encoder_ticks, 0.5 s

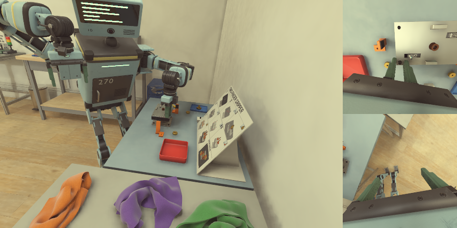R joints 11 135 35 115 133 -81 42, 408 -288 293, 0 0 -100, 0 -100 0, 110. L joints 111 30 -80 92 84 -96 -87, 541 136 90, 0 -1 -100, -52 86 0, 20. Torso joints 388. Base. Camera 1234 -396 531, -70 56 -45, 60 80 7
2176,3582,2442,3352,3558,1124,2523,110,3316,2388,1133,3099,3008,955,1057,20,388,0,0,2048

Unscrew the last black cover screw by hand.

2176,3582,2441,3352,3558,1124,2524,110,3299,2386,1156,3103,2990,940,1786,0,388,0,0,2048
